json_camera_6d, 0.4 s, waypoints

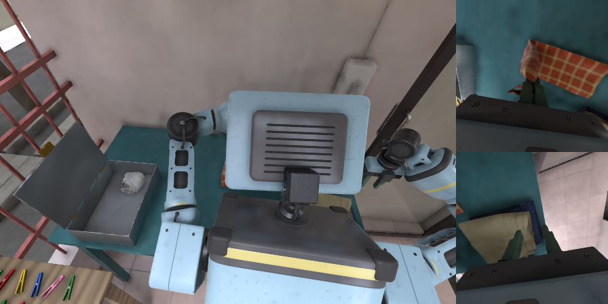R 508 116 809, -2 67 74, 99 11 -8, 40. L 74 -7 928, -37 62 69, 93 27 26, 3. Base. Camera 1569, 2 -68 -74
{"right": {"position": [0.508, 0.116, 0.809], "rotation": [0.133, -0.732, 0.669, 0.991, 0.110, -0.077], "gripper": 0.040}, "left": {"position": [0.074, -0.007, 0.928], "rotation": [0.027, -0.740, 0.672, 0.928, 0.269, 0.259], "gripper": 0.003}, "base": [0.000, 0.000, 0.000]}

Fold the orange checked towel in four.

{"right": {"position": [0.508, 0.116, 0.809], "rotation": [0.133, -0.732, 0.668, 0.991, 0.110, -0.076], "gripper": 0.040}, "left": {"position": [0.112, 0.015, 0.950], "rotation": [0.043, -0.742, 0.669, 0.896, 0.325, 0.302], "gripper": 0.000}, "base": [0.000, 0.000, 0.000]}
